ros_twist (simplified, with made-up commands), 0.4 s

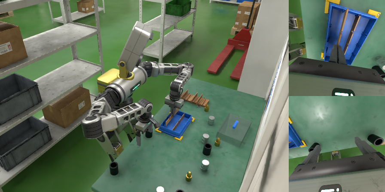R 291 -201 142, 0 0 -100, 0 -100 0, 110. L 313 127 82, 0 -3 -100, 100 -1 0, 2. Base. Camera 758 -1018 1059, -41 71 -57, 86 51 1

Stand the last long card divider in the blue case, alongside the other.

right_twist: {linear: {x: 0.000, y: 0.000, z: 0.000}, angular: {x: 0.00, y: 0.00, z: 0.00}}
right_gripper: {position: 0.110}
left_twist: {linear: {x: 0.001, y: 0.008, z: -0.028}, angular: {x: 0.00, y: 0.00, z: 0.00}}
left_gripper: {position: 0.000}
cmd_vel: {linear: {x: 0.000, y: 0.000}, angular: {z: 0.000}}
